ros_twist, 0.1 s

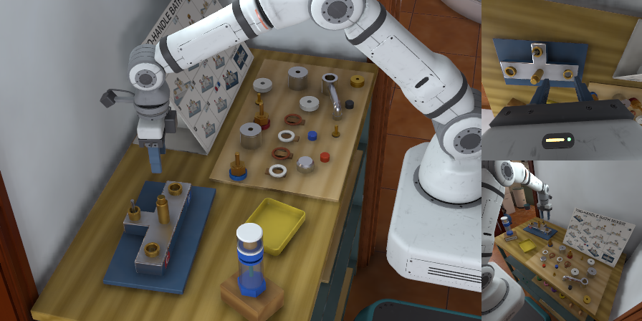R 651 180 160, 1 0 -100, 22 -98 0, 49. Camera 106 1329 1230, 23 -72 -65, -96 -28 -3

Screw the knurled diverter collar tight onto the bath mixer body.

twist: {linear: {x: -0.128, y: -0.221, z: -0.016}, angular: {x: -0.01, y: 0.01, z: 0.55}}
gripper: {position: 0.049}
